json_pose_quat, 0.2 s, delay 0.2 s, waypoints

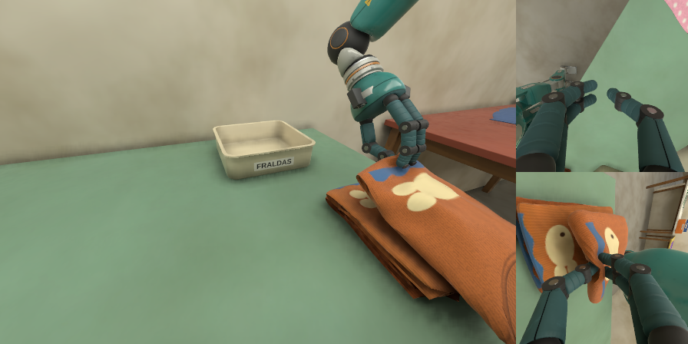R 191 -420 123, -67 30 -68, -62 28 73, 0, tips 0 -12 144, 12 3 146, -12 5 147. L 404 356 202, 0 0 -100, 100 7 0, 14, tips 0 16 146, 12 -15 147, -12 -15 147. Base. Head -46 31. Camera 171 -64 261, 60 -61 -52, -72 -70 0
{"right": {"position": [0.191, -0.420, 0.123], "rotation": [0.217, 0.496, -0.771, -0.334], "gripper": 0.000, "thumb": [0.000, -0.012, 0.144], "index": [0.012, 0.003, 0.146], "middle": [-0.012, 0.005, 0.147]}, "left": {"position": [0.404, 0.356, 0.202], "rotation": [0.002, 0.682, 0.731, 0.001], "gripper": 0.014, "thumb": [0.000, 0.016, 0.146], "index": [0.012, -0.015, 0.147], "middle": [-0.012, -0.015, 0.147]}, "base": [0.000, 0.000, 0.000], "head": [-0.799, 0.548]}

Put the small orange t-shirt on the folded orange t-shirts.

{"right": {"position": [0.202, -0.424, 0.113], "thumb": [0.000, 0.006, 0.135], "index": [0.012, -0.012, 0.138], "middle": [-0.012, -0.012, 0.138]}, "left": {"position": [0.404, 0.356, 0.201], "gripper": 0.013}, "head": [-0.797, 0.549]}
